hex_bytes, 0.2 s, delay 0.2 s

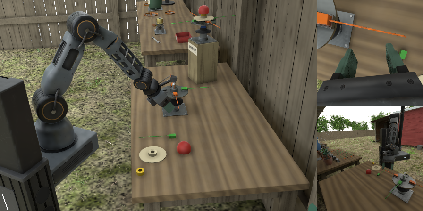R 9 734 1352, 51 82 26, 43 2 -90, 60. Base. Camera 848, -2 48 88, 100 4 0

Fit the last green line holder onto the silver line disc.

78B9828206C483B9905BB800800800
